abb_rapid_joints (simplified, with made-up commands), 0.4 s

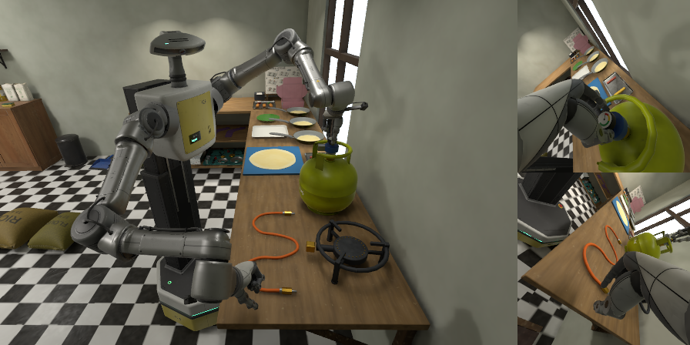R joints 24 62 -14 87 105 -82 -105, 597 -447 89, 38 13 -91, -32 95 0, 17, tips 15 27 134, 16 74 136, 7 47 80, -11 44 71. L joints 119 34 -118 85 122 -98 167, 655 173 329, 0 0 -100, 38 -92 -1, 34, tips 14 -25 134, 26 -76 136, 7 -75 136, -11 -43 71. Torso joints 717. Base. Camera 816 -849 732, -38 79 -49, 90 43 -3
T_ROB_R: MoveAbsJ [23.7,61.5,-14.4,87.4,104.5,-82.1,-105.2], v10, fine, tool0;
T_ROB_R: g_MoveTo 17.0;
T_ROB_R: Set_thumb [14.7,27.3,134.4];
T_ROB_R: Set_index [16.5,74.0,135.5];
T_ROB_R: Set_middle [6.9,47.1,80.3];
T_ROB_R: Set_ring [-10.6,43.5,71.2];
T_ROB_L: MoveAbsJ [119.3,34.1,-118.1,84.8,122.2,-98.0,167.3], v10, fine, tool0;
T_ROB_L: g_MoveTo 33.9;
T_ROB_L: Set_thumb [14.4,-25.2,134.3];
T_ROB_L: Set_index [25.6,-75.5,135.7];
T_ROB_L: Set_middle [6.6,-75.1,135.8];
T_ROB_L: Set_ring [-10.7,-43.5,71.3];
Set_torso [717.4];
Set_base [0.0,0.0,0.0];

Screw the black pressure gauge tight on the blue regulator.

T_ROB_R: MoveAbsJ [23.7,61.5,-14.4,87.5,104.5,-82.1,-105.1], v10, fine, tool0;
T_ROB_R: Set_thumb [14.7,27.4,134.4];
T_ROB_R: Set_index [15.8,73.8,135.7];
T_ROB_R: Set_middle [6.8,47.4,80.2];
T_ROB_R: Set_ring [-11.1,43.5,71.3];
T_ROB_L: MoveAbsJ [121.3,40.2,-117.6,100.5,105.4,-89.1,152.4], v200, fine, tool0;
T_ROB_L: g_MoveTo 14.1;
T_ROB_L: Set_thumb [19.4,-66.8,117.5];
T_ROB_L: Set_index [22.9,-53.3,129.0];
T_ROB_L: Set_middle [6.1,-54.8,127.1];
T_ROB_L: Set_ring [-10.7,-43.5,68.3];
Set_base [0.2,0.1,0.0];
